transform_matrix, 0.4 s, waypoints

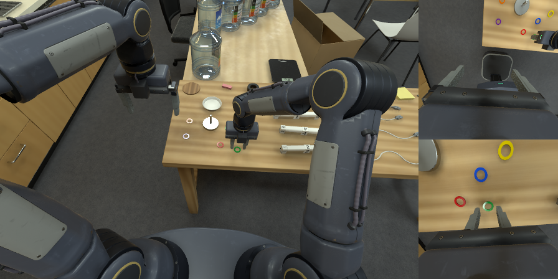R 495 -84 33, -1 0 -100, 0 -100 0, 37. L 412 171 308, 0 0 -100, 0 -100 0, 110. Camera 45 4 697, 58 3 -81, 6 -100 0
right matrix: 1.000 0.001 -0.006 0.495 0.001 -1.000 0.004 -0.084 -0.006 -0.004 -1.000 0.033; gripper: 0.037
left matrix: 1.000 0.000 -0.002 0.412 0.000 -1.000 0.000 0.171 -0.002 0.000 -1.000 0.308; gripper: 0.110

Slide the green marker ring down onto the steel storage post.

right matrix: 1.000 0.001 -0.008 0.495 0.001 -1.000 0.004 -0.084 -0.007 -0.004 -1.000 0.015; gripper: 0.033
left matrix: 1.000 0.000 -0.001 0.412 0.000 -1.000 0.000 0.171 -0.001 0.000 -1.000 0.308
